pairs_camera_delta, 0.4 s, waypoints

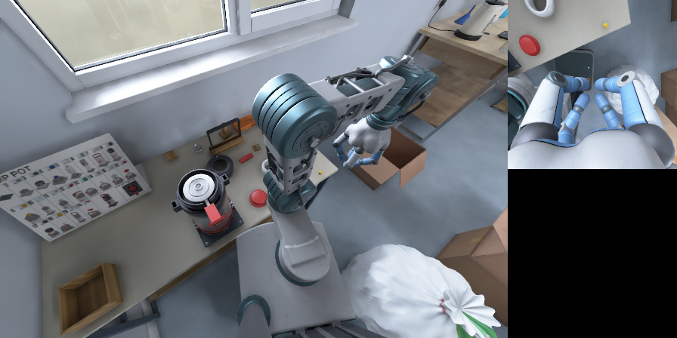R 311 -30 586, 0 55 84, 83 47 -30, 22, tips 0 -22 156, 20 0 155, 0 20 155, -20 0 155. Base. Camera 786, 0 -54 -84

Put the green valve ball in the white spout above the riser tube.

position x=-95 y=-45 z=+112 rotation rx=+0.4 ry=-3.7 rz=-6.1 grip=+8 thumb thumb_x=+0 thumb_y=-3 thumb_z=+1 index index_x=+5 index_y=+0 index_z=+2 middle middle_x=+0 middle_y=+5 middle_z=+2 ring ring_x=-5 ring_y=+0 ring_z=+2 | base forward=+0 left=+0 turn_left=+0.0
